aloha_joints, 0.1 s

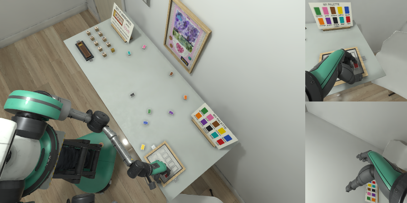R joints 60 -10 -6 127 -1 -89 101, 516 -99 558, 67 72 17, 74 -65 -13, 96, tips 15 -12 123, 21 106 124, 4 106 125, -13 107 122, -28 104 102. L joints 46 3 -42 80 -2 -76 100, 635 -25 45, 33 -49 -80, -72 -69 12, 26, tips 15 -19 125, 15 -75 126, 6 -43 74, -10 -40 66, -22 -39 59. Torso joints 269. Base. Camera 538 46 1004, -2 35 -94, 99 12 3
[0.797, 0.048, -0.734, 1.396, -0.030, -1.323, 1.752, 0.27, 0.015, -0.019, 0.125, 0.015, -0.075, 0.126, 0.006, -0.043, 0.074, -0.010, -0.040, 0.066, -0.022, -0.039, 0.059, 1.050, -0.174, -0.105, 2.214, -0.015, -1.547, 1.767, 1.00, 0.015, -0.012, 0.123, 0.021, 0.106, 0.124, 0.004, 0.106, 0.125, -0.013, 0.107, 0.122, -0.028, 0.104, 0.102, 0.269, 0.000, 0.000, 0.000]

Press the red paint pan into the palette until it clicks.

[0.784, 0.042, -0.724, 1.381, -0.012, -1.309, 1.753, 0.27, 0.015, -0.019, 0.125, 0.015, -0.075, 0.126, 0.006, -0.044, 0.074, -0.010, -0.040, 0.066, -0.021, -0.039, 0.059, 1.050, -0.174, -0.105, 2.214, -0.015, -1.547, 1.767, 1.00, 0.015, -0.012, 0.123, 0.021, 0.106, 0.124, 0.004, 0.106, 0.125, -0.013, 0.107, 0.122, -0.028, 0.104, 0.102, 0.269, 0.000, 0.000, 0.000]
